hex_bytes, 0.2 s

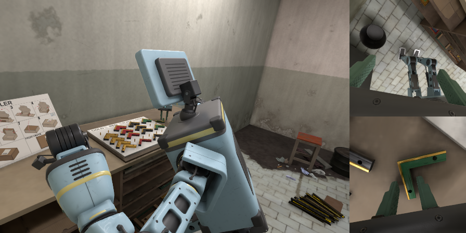R -25 590 1576, 0 100 0, -100 0 -7, 32. L -220 444 484, 4 97 25, 18 -26 95, 110. Base. Camera 1486, 4 34 94, 99 -11 0

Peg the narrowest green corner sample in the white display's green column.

7FE80286D800800800B56800800800800800800000800800800
